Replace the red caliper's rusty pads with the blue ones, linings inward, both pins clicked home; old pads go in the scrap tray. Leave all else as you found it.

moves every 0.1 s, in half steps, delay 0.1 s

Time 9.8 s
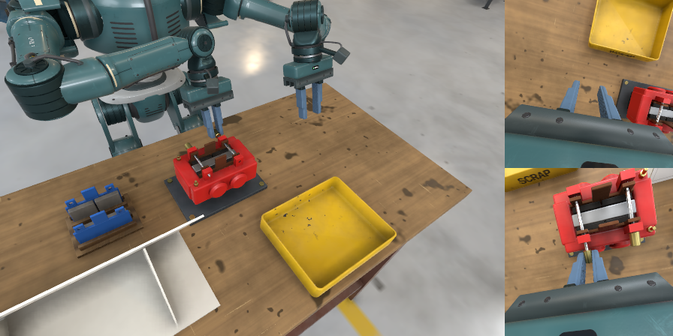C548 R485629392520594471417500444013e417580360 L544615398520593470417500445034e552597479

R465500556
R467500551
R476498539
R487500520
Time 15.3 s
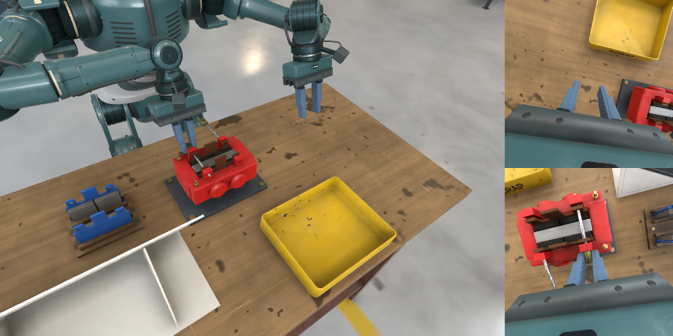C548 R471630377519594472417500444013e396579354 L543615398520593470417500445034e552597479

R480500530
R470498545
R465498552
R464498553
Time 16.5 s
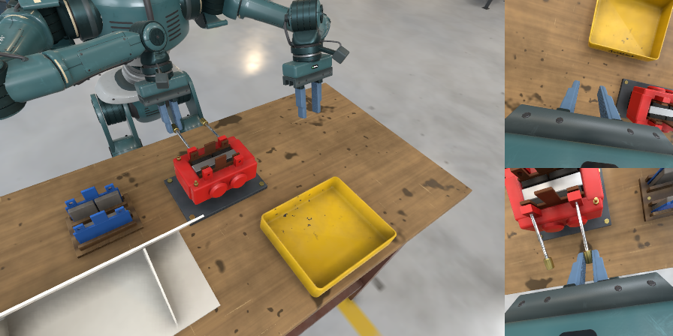C548 R460629394519594472417500444013e398577354 L543615398520593470417500445034e552597479

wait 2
R500502500498500499500
R501504498495500497500
R501506498493500496500
R500506500494500495500
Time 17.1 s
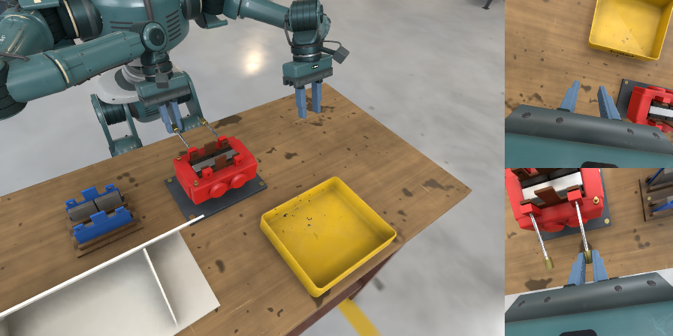C548 R460630394520593470417500444013e399578354 L544615398520593470417500445034e552597479

R500506500494500495500
R500506500495500497500
R500504500496500498500
R500502500498500499511
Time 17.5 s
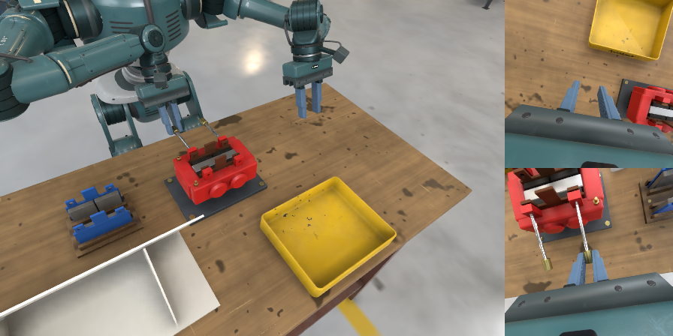C548 R460631393523591466417500444013e400578354 L543615398520593470417500445034e552597479

hold
hold
hold
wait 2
R500476500 L479498494e499490488
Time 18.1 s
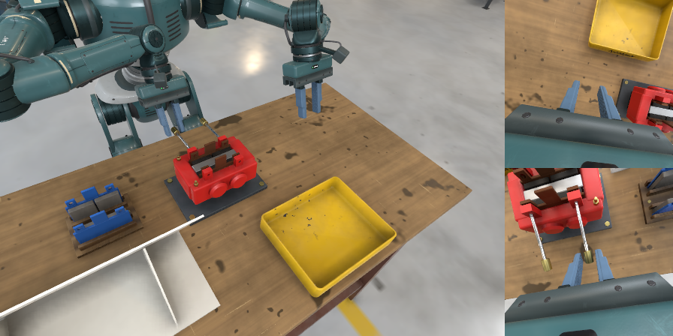C548 R460631393523591465417500444024e400578354 L544615398520593470417500445034e552597479

R498450499 L452494484e498480474
R490434488 L424490477502500501500e495462457
R480436474502500501510 L409488472e491450444
R460454451 L402488468e486448439
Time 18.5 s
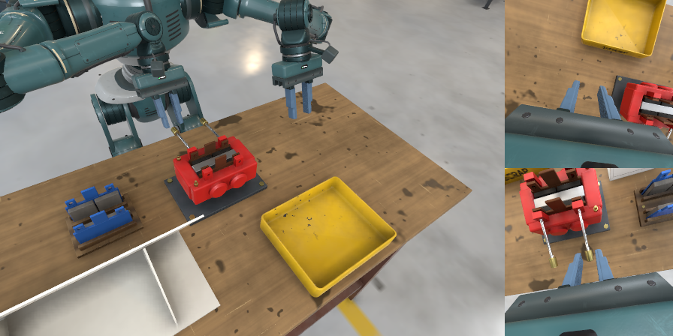C548 R459623393523591465417500444024e398573354 L535614395520594471417500445034e552593474

R442476432504502502500 L399488469502500501500e477452430
R433488421 L397488468
R430494417504502502500 L397490468
R430492417503500504500 L400490467501500503500e458440432
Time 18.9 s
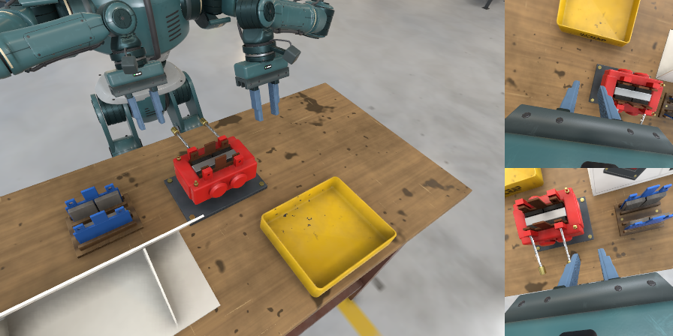C548 R449616380522592467417500445034e377572353 L514611388519594472417500445034e547583460

R430494417503502504500 L400496467e453440433
R430504417 L407512466502498501500e450472434
R432518418504502502500 L414532465502500501500
R437538425 L439538469
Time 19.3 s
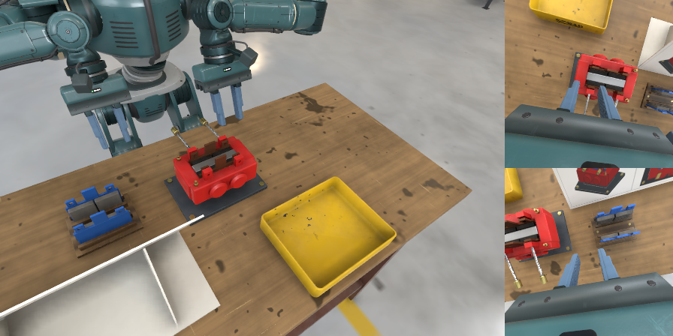C548 R434616363521593469416500445034e352576358 L493611381519594473417500444034e538575445

R444552433 L462536478
R460554455499500502500 L483522489
R476544472 L495510497
R489526486
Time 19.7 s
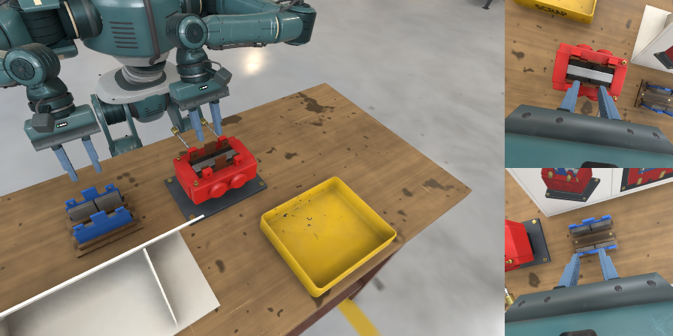C548 R423625349520593470416500446034e338582365 L484618376519595473417501444034e532578437

R496510494 L500500500
hold
R500500500
hold
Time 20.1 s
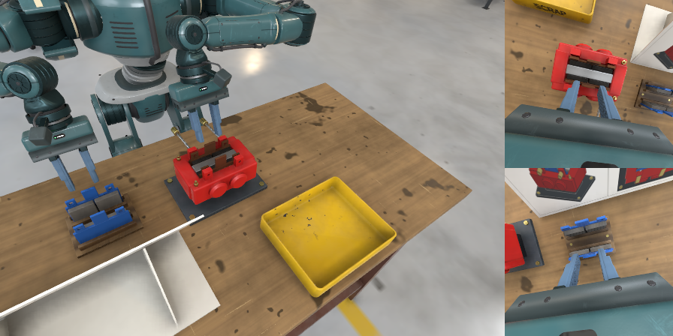C548 R422628347519593470416500446034e336583367 L484618376518594473417500444034e532578437

hold
L501520498
L502538496
L502546496
L502540496
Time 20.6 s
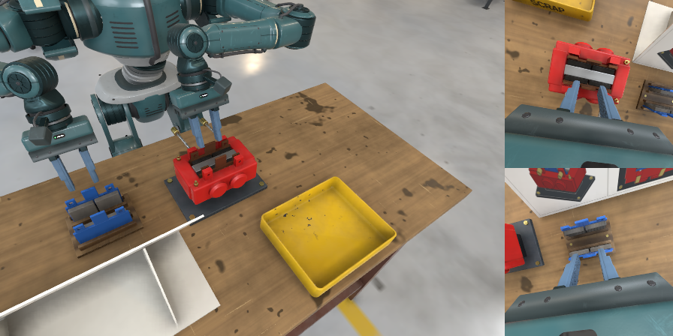C548 R422628347519593470416500446034e336583367 L484623376518594473417500444034e532580437

L501526498500502500500
hold
hold
hold
L500500500500500500466
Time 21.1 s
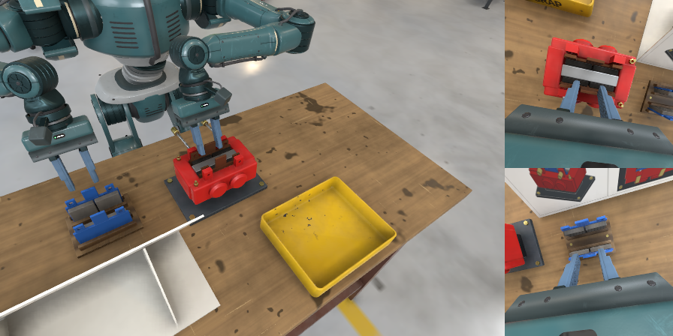C548 R422628348519593470416500446034e336583367 L484628375518595473416500445034e532583438

hold
hold
hold
hold
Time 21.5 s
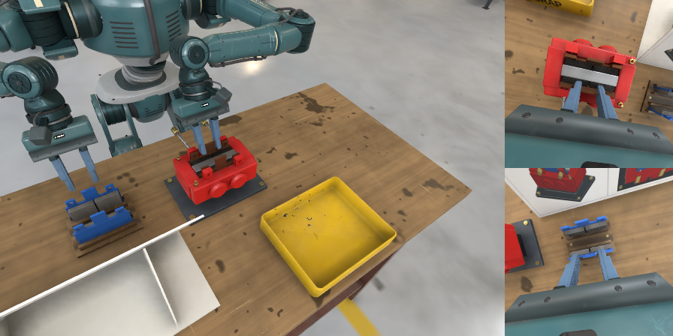C548 R422628348519593470416500446034e336583367 L484628375518595473416500445028e532583438

hold
L500476500
L500450500
L499424497
L501414498
